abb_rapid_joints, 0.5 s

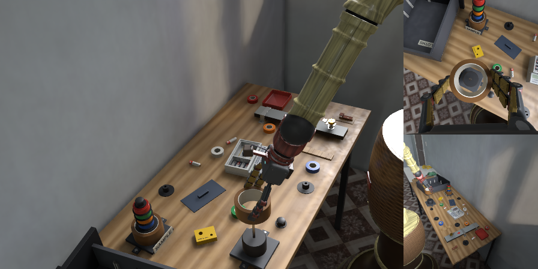R joints -30 13 29 107 -49 14 -107, 566 252 217, 41 2 -91, 6 -100 0, 100. Torso joints 291. Base. Camera 489 1043 1082, 19 -77 -61, -98 -15 -11
MoveAbsJ [-30.2,12.6,28.6,106.9,-49.1,14.3,-107.0], vmax, fine, tool0;
g_MoveTo 100.2;
Set_torso [290.9];
Set_base [0.0,0.0,0.0];

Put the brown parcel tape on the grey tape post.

MoveAbsJ [-30.2,11.8,40.9,98.8,-60.8,12.4,-94.9], vmax, fine, tool0;
g_MoveTo 90.7;
Set_base [0.2,0.1,0.0];
